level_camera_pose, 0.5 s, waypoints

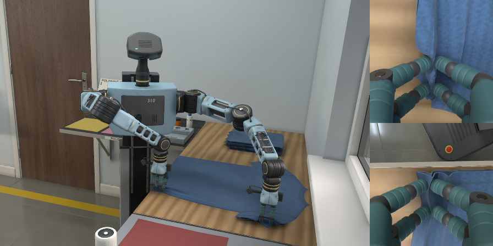R -81 762 1452, 0 100 1, 28 -1 96, 1, tips 19 -11 129, 19 6 128, -19 7 128, -19 -8 129. L 356 756 1210, 0 100 0, 29 0 96, 0, tips 19 9 129, 19 -7 128, -19 -8 128, -19 8 128. Base. Camera 779, 1 30 96, 100 -5 0
R480691613500600501528499596001t500500500i500500500m500500500r500500500 L589689553500600500529500596000t500500500i500500500m500500500r500500500 B500500500

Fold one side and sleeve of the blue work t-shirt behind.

R480687615499600500528500596000t500518491i500473483m500473483r500527483 L591678559500600500529500596000t500482490i500526484m500527483r500472482
